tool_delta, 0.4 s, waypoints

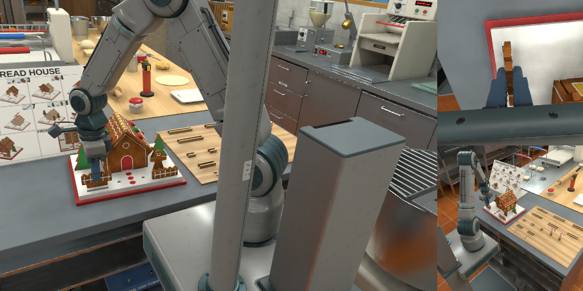R -299 533 800, -1 100 0, -44 0 90, 7. Base. Camera 603, 4 46 89, 100 -8 0

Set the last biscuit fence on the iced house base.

R499495507500500500493 B500500500
